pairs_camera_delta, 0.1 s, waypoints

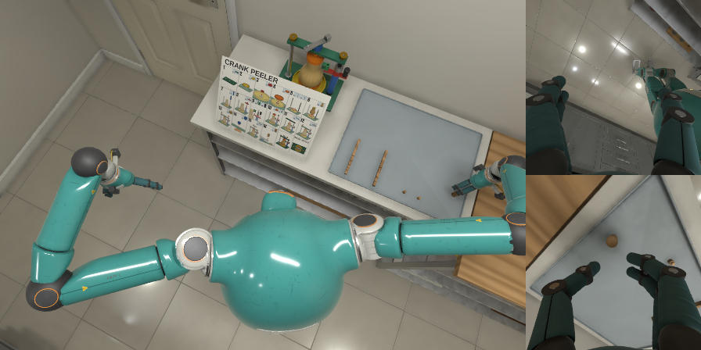R 751 37 1071, 6 26 96, -87 49 -7, 37, tips 0 -28 146, 12 26 146, -12 27 147. L -395 42 882, 0 30 95, 100 -8 3, 126, tips 0 75 145, 12 -74 147, -12 -74 147. Base. Camera 1131, 0 -30 -95

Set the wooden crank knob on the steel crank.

R: position x=+11 y=+10 z=+6 rotation rx=-1.5 ry=-2.0 rz=+3.8 grip=-1 thumb thumb_x=+0 thumb_y=+0 thumb_z=+0 index index_x=+0 index_y=+0 index_z=+0 middle middle_x=+0 middle_y=+0 middle_z=+0 | L: position x=+0 y=+0 z=+0 rotation rx=+0.1 ry=-0.1 rz=+0.0 | base forward=+0 left=+0 turn_left=+0.0
